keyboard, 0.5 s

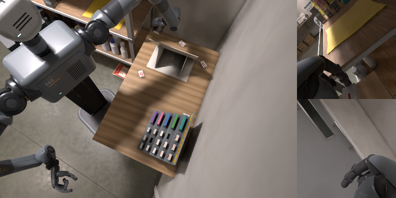R -395 1029 -130, 93 21 -29, -26 -14 -95, 23, tips 16 19 123, 26 74 125, 6 44 75, -13 40 67. L 60 1080 870, -5 100 -5, 94 3 -33, 28, tips 16 -16 123, 26 -76 125, 6 -45 64, -13 -42 57. Base. Camera 1145, 0 95 31, 100 0 0

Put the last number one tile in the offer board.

L> d47 r47 s18 k13 e28 j8 x15
